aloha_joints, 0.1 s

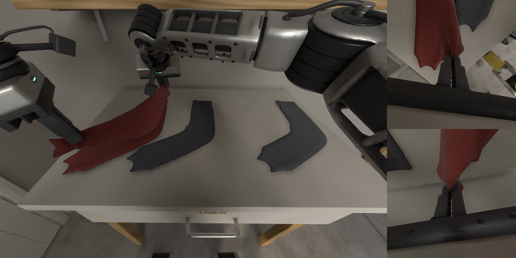R joints 106 -3 -94 69 -112 75 -111, 577 100 916, 66 8 -75, -13 99 -1, 4. L joints 105 70 -73 129 113 -101 7, 318 234 918, 10 -15 -98, -83 -56 0, 4. Torso joints 223. Base. Head 0 41. Camera 124 0 1104, 75 0 -66, 0 -100 0
[1.834, 1.221, -1.267, 2.245, 1.978, -1.754, 0.129, 0.04, 1.854, -0.055, -1.635, 1.213, -1.954, 1.308, -1.932, 0.04, 0.223, 0.000, 0.000, 0.000, -0.001, 0.720]

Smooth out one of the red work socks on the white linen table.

[1.834, 1.224, -1.266, 2.244, 1.976, -1.759, 0.124, 0.04, 1.854, -0.059, -1.635, 1.211, -1.956, 1.306, -1.930, 0.04, 0.223, 0.000, 0.000, 0.000, -0.001, 0.720]
